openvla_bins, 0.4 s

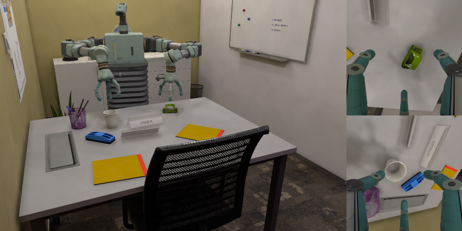R -348 -101 1511, 17 98 6, 11 4 -99, 93, tips 0 -54 146, 47 27 146, -47 27 146. L -17 -125 1731, -2 94 34, -86 -19 47, 138, tips 0 77 147, 66 -38 147, -66 -38 147. Base. Camera 625, 0 -93 -36

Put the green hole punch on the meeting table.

128 128 128 128 128 128 167 128 128 128 128 128 128 128 128 128 129 156 139 130 117 123 248 128 128 128 128 128 128 128 128 128 128 128 128
